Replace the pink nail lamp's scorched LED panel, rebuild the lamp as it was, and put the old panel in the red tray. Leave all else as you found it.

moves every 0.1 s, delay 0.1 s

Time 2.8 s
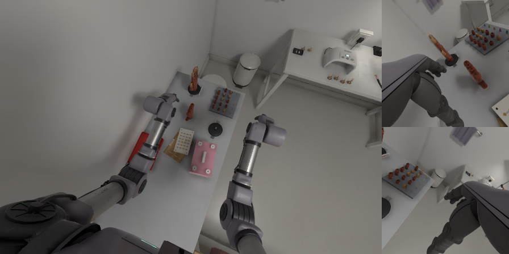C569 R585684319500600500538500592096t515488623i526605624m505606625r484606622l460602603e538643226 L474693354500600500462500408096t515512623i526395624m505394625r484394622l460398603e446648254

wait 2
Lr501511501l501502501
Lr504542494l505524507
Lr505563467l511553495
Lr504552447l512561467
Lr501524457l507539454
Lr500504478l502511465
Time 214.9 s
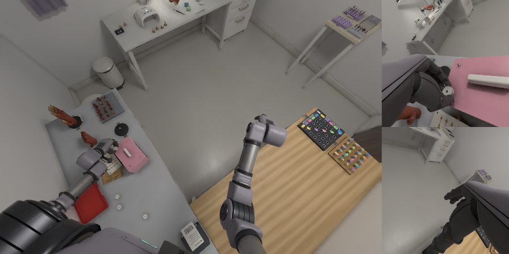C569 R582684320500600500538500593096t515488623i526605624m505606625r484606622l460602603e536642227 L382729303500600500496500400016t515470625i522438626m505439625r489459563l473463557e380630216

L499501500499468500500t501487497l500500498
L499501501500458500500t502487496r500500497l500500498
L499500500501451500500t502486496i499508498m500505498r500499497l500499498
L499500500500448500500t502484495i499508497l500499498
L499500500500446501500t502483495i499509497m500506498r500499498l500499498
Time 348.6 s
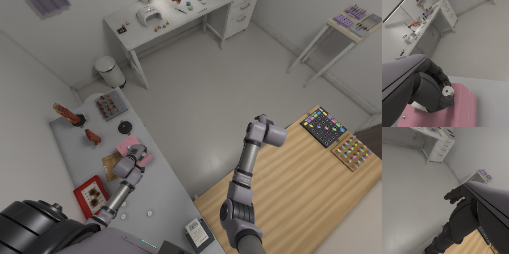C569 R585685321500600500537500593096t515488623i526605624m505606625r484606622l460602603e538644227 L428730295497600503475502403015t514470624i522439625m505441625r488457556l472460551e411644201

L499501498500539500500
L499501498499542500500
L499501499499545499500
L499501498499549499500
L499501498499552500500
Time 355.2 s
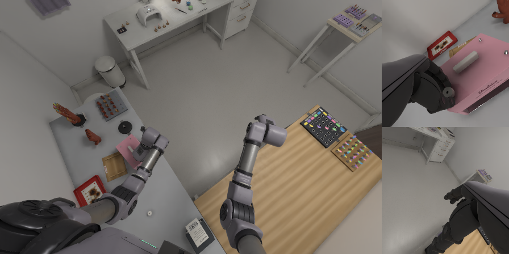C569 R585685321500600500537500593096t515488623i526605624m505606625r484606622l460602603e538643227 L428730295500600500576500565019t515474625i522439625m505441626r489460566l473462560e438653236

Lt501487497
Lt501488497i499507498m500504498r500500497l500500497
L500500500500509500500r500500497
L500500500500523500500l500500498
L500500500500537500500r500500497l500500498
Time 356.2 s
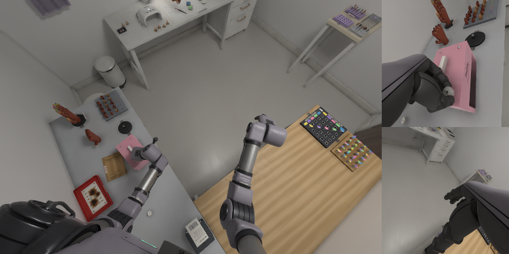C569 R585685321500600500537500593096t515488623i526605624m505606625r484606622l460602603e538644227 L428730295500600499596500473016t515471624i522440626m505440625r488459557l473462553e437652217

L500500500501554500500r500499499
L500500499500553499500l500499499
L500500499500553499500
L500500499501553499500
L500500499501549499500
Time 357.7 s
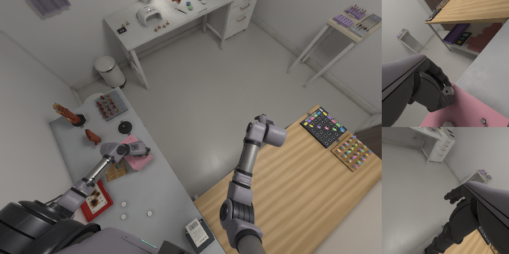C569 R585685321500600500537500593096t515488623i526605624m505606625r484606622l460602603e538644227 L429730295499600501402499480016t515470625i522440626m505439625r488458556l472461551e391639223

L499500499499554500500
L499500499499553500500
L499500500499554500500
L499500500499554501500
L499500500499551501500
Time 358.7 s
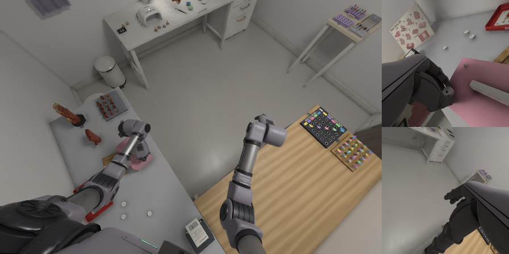C569 R585685321500600500537500593096t515488623i526605624m505606625r484606622l460602603e538644227 L428730295501600500479500598016t515471625i522440626m505440625r488458556l472461551e421649248

L500500500t500490497i499508498m500504499
hold
Lt501489497
Lt500493499i500504499m500503499
Lt500499500i500501500m500501500
Lt500501500i500499500m500499500
hold
Lt500501500i500499500m500499500
Li500499500m500499500
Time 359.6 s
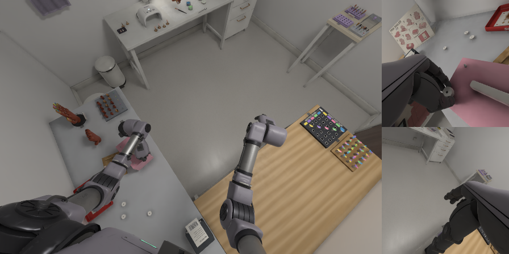C569 R585685321500600500537500593096t515488623i526605624m505606625r484606622l460602603e538644227 L428730295501600500478500598019t515473625i522439626m505438626r488457556l472460550e421649248

L500500500500495500500t500504499i500496499m500495499
L500500500500482500500t500506500i501490499m500491500r500502504l500502504
L500500500500469500500t500505500i501491499m500493500r500503506l500501504
L500500500500457500500t500502500i501495500r500503507l500501504
L500500500500450500500t500499500r500501506l500501505
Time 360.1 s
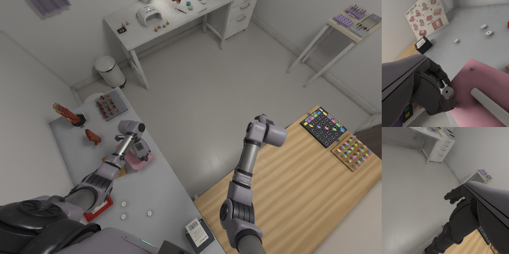C569 R585685321500600500537500593096t515488623i526605624m505606625r484606622l460602603e538644227 L428730295500600500448500585033t515478625i523430625m505430625r489460561l473461554e415648247

L500500500500448499500
L501500500500447499500l500501504
L501499500500447499500t500499500r500500501
L501499500501446499500
L500500500501447499500
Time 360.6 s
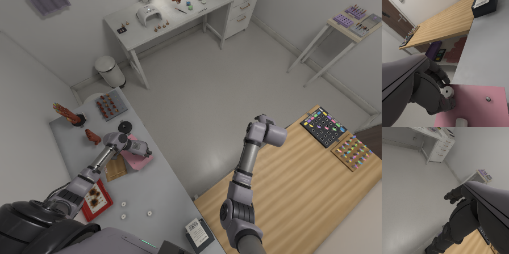C569 R585685321500600500537500593096t515488623i526605624m505606625r484606622l460602603e538644227 L428730295499600499400499506032t515477625i523430626m505430625r489460566l473462559e395642233

L501500500501447499500
L501500500501448500500
L501500500501451500500
L500500501501454500500
L500500501501458500500
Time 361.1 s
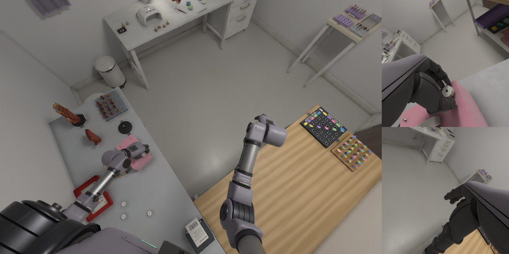C569 R585685321500600500537500593096t515488623i526605624m505606625r484606622l460602603e538643227 L428730295500600498436499423032t515477625i523430626m505430625r489460566l473462559e396640212

L501500501501458500500
L502500500501459501500
L501500500501458501500
L501500500501454501500
L500500500501450501500
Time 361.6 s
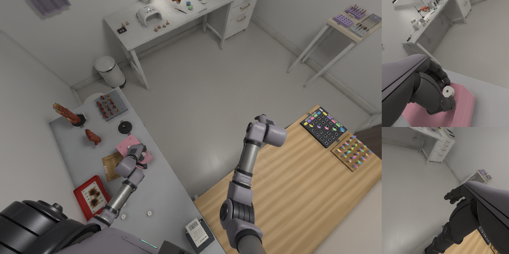C569 R585685321500600500537500593096t515488623i526605624m505606625r484606622l460602603e538644227 L428730295501600499509499400032t515477625i523430626m505430625r489460566l473462559e413644201

L501500501501448501500
L500500501500446501500
L500500501500446501500
L500499501500447501500
L499499500499447501500
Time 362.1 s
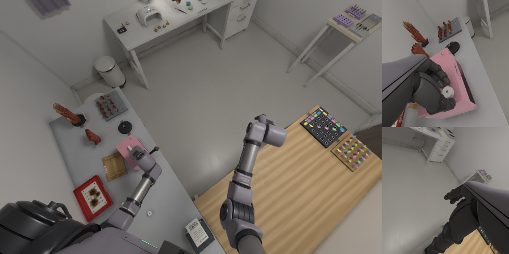C569 R585685321500600500537500593096t515488623i526605624m505606625r484606622l460602603e538644227 L428730295501600500587499451032t515477625i523430626m505430625r489460566l473462559e431650208

L500499500499447501500
L500500500499447501500
L500500500499448500500
L500499500499454500500
L500499499498465501500
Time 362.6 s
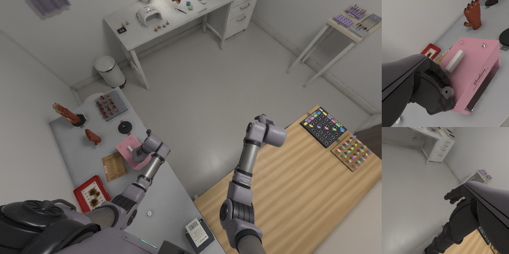C569 R584685321500600500537500593096t515488623i526605624m505606625r484606622l460602603e538644227 L428730295501600501590499543032t515477625i523430626m505430625r489460566l473462559e439653229

L501499499498480500500
L501499500499493500500
L500500500
hold
hold
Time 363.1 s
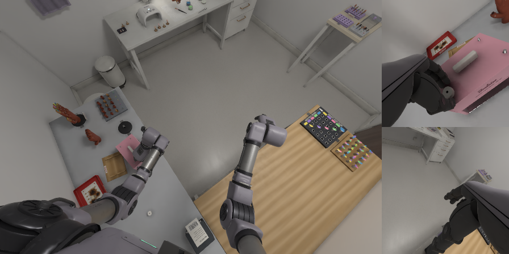C569 R585685321500600500537500593096t515488623i526605624m505606625r484606622l460602603e538644227 L428730295500600500577500564032t515477625i523430626m505430625r489460566l473462559e438653236

hold
Lt500496500i500504500m500504500
Lt500494500i499506500m500505500
Li499506500m500505500
Lt500495500i499506500m500505500
Lt500500499i499506500m500505500
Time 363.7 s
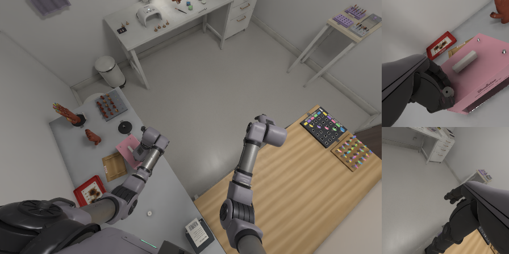C569 R585685321500600500537500593096t515488623i526605624m505606625r484606622l460602603e538644227 L428730295500600500577500564023t515473625i522435626m505435625r489460566l473462559e438653237

Li499506500m500505500
Li500502500m500505500
Li500501499m500506500
Lt501496500i500504499m500501499
Lt501491498i499507498m500503498r500500498l500500498
Lt501488497i499508498m500503497r500500497
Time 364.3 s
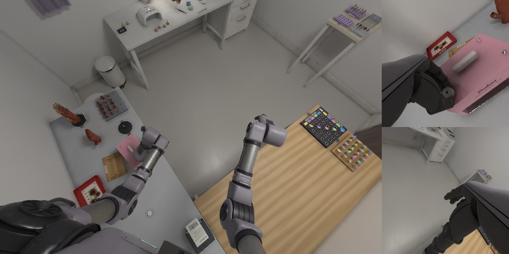C569 R584685321500600500537500593096t515488623i526605624m505606625r484606622l460602603e538644227 L428730295500600500577500564018t515474624i522440626m505441626r489460566l473462559e438653237

Lm500504498l500500497
L500500500500507500500i499508498m500505498r500500497
L500500500500520500500t501489498r500500497l500500498
L500500500501534500500l500500498
L501500500501546500500t501488497i499509497m500506498r500500497l500500498
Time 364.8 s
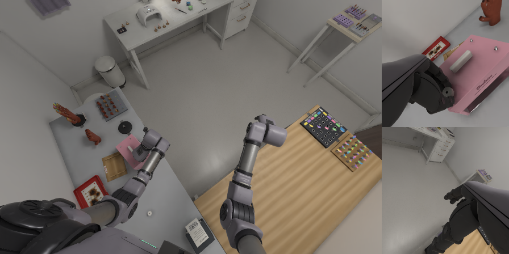C569 R585685321500600500537500593096t515488623i526605624m505606625r484606622l460602603e538644227 L428730295500600500588500547017t515472624i521441626m505441625r489460561l473462556e439653234

L501500500500550500500t501486497l500500498
L501500500500553500500t501485496i499510496m500506497r500499497l500499498
L501500500501553500500l500499498
L501500500501553500500l500499498
L501500500501554499500i499510497r500499499
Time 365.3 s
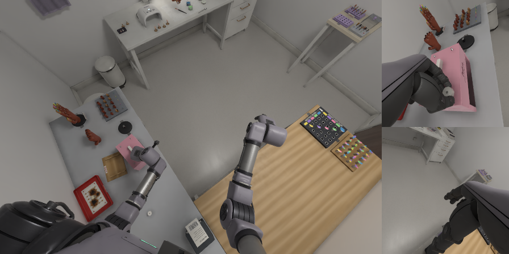C569 R585685321500600500537500593096t515488623i526605624m505606625r484606622l460602603e538644227 L428730296500600499590500457016t515472624i522441626m505441625r488459557l473461553e435652213

L500500499501554499500
L500500499501553499500r500499499l500499499
L500500499500553500500
L500500499500550500500
L500500499501544499500
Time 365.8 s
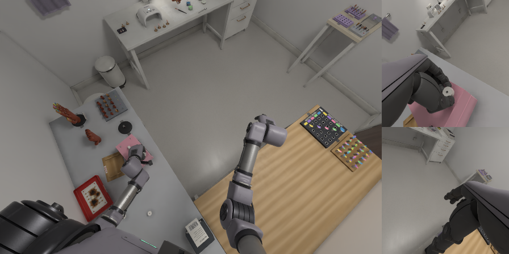C569 R585685321500600500537500593096t515488623i526605624m505606625r484606622l460602603e538644227 L429730296499600499515499401016t515472624i522440626m505441625r488458556l472460551e418646201

L499500499500540499500
L499500499500540499500
L499500499499540499500
L499500499499542500500
L499500499499546500500
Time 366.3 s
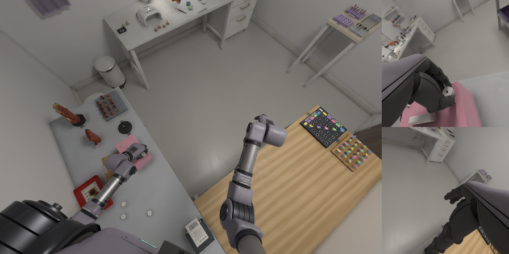C569 R585685321500600500537500593096t515488623i526605624m505606625r484606622l460602603e538644227 L429730295499600500443500418016t515472624i522440626m505441625r488458556l472460551e402642206

L499500499499549499500
L499500499499552499500
L499500499499553499500
L499500499499553499500
L498500499499554500500
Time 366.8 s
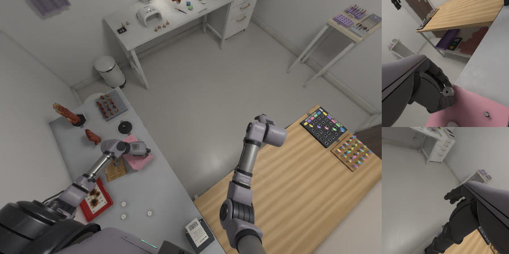C569 R585685321500600500537500593096t515488623i526605624m505606625r484606622l460602603e538644227 L429730295499600501400499496016t515472624i522440626m505441625r488458556l472460551e392640226

L498500500499552500500
L498500500499553500500
L499500500499554501500
L499500500499551501500
L499500501499545501500
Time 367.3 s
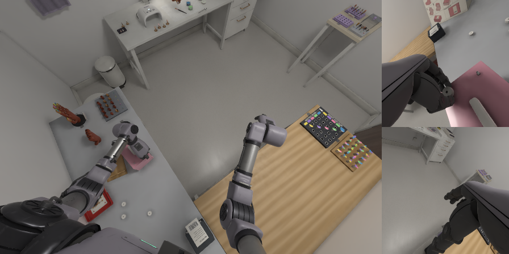C569 R585685321500600500537500593096t515488623i526605624m505606625r484606622l460602603e538644227 L428730295501600502441499580016t515472624i522440626m505441625r488458556l472460551e408647243

L499500501499534501500
L500499501499519501500
hold
Lt500488497m500504499r500499500
L500500500t499490497i499509497m500503499
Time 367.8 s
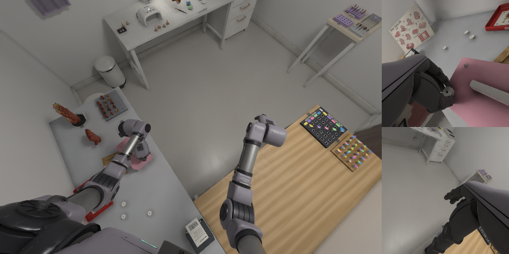C569 R585685320500600500537500593096t515488623i526605624m505606625r484606622l460602603e538644227 L428730295501600500478500598016t515472624i522440626m505441625r488458556l472460551e421649248

Lt500493498i500506498m500502499
Lt500498499i500502499m500501499r500501500
Lt501500500i500499500m500500499
Lt501500500
Lt501500500i500499500m500499500
Lt500501500i500499500m500499500
L500500500500497500500t500503500i500496500m500496500
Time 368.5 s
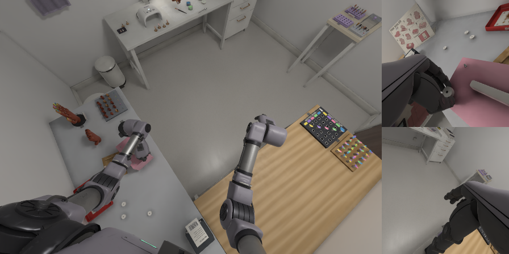C569 R585685321500600500537500593096t515488623i526605624m505606625r484606622l460602603e538644227 L428730295501600500478500598020t515474624i522438626m505439625r488458556l472460551e421649248

L500500500500485500500t500507500i501491499m500492500r500501503l500501503
L499500500500471500500t500505500i501491499m500492500r500501505l501502505
L499500500500458500500t500502500i501494499r500501505l501502506
L500500500500451500500t500499500i500498500r500501506l500501505
L501500500500447500500t500498500r500501505
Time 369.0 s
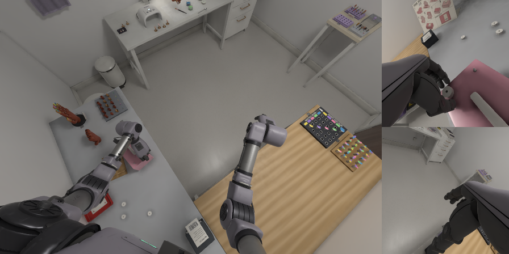C569 R585685321500600500537500593096t515488623i526605624m505606625r484606622l460602603e538644227 L428730295499600500436499577034t515479624i523429625m505431625r489459561l473462556e412648246

L501499500500446499500t500498500i500501500l500500502
L501499500500446499500r500500502
L500500500500446499500l500500501
L500500500501446499500
L500500500501448499500
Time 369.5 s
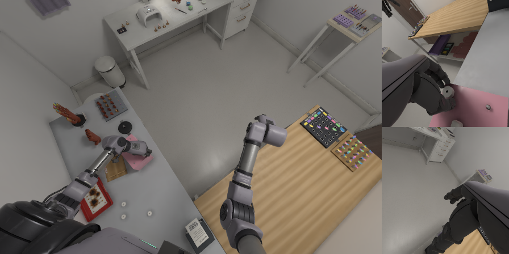C569 R585685321500600500537500593096t515488623i526605624m505606625r484606622l460602603e538644227 L428730295499600499401499489032t515477624i523430625m505430625r489460566l473462559e393641230

L501500500501448499500
L501500500501450500500
L500500500501454500500
L500499501502457500500
L500499501501459501500
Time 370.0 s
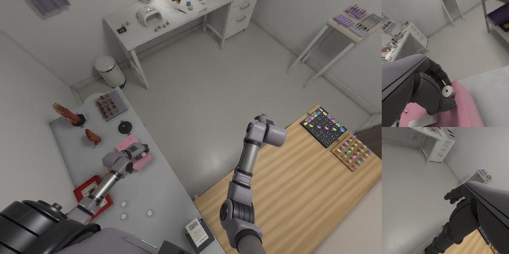C569 R585685321500600500537500593096t515488623i526605624m505606625r484606622l460602603e538643227 L428730295500600499447499415032t515477624i523430625m505430625r489460566l473462559e398641209

L501500500501459501500
L502500500501459501500
L501501500501455501500
L500500501501450501500
L500500501501447501500
